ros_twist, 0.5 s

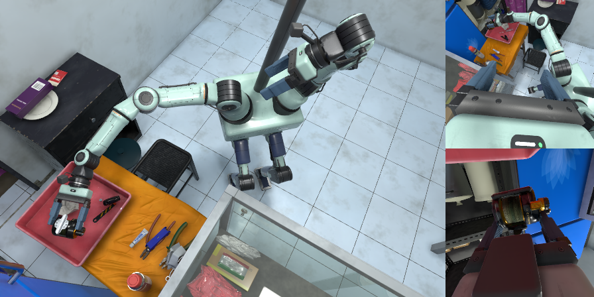R 285 -823 172, 90 -40 -17, 40 92 -5, 80. L 169 -149 577, -16 -69 -71, -86 44 -24, 94. Camera 632 -415 1158, -45 15 -88, 24 97 4

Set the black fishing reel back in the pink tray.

right_twist: {linear: {x: 0.023, y: -0.023, z: -0.135}, angular: {x: 0.06, y: 0.00, z: -0.07}}
right_gripper: {position: 0.071}
left_twist: {linear: {x: 0.000, y: 0.000, z: 0.000}, angular: {x: 0.00, y: 0.00, z: 0.00}}
left_gripper: {position: 0.094}
